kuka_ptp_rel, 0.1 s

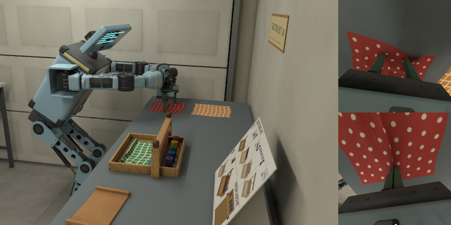R joints 124 -5 -93 50 93 -87 -32, 612 39 13, 0 1 -100, 100 -6 0, 2. L joints 116 31 -79 74 -99 94 129, 628 215 14, 1 1 -100, 100 -6 1, 49. Torso joints 303. Base. Camera 856 -1939 662, -10 94 -32, 99 12 3

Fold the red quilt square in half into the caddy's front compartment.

R: GRIP(1.7)
L: PTP_REL {A1 0.51, A2 -0.01, A3 0.22, A4 0.05, A5 0.28, A6 0.59, A7 0.05}
L: GRIP(49.9)
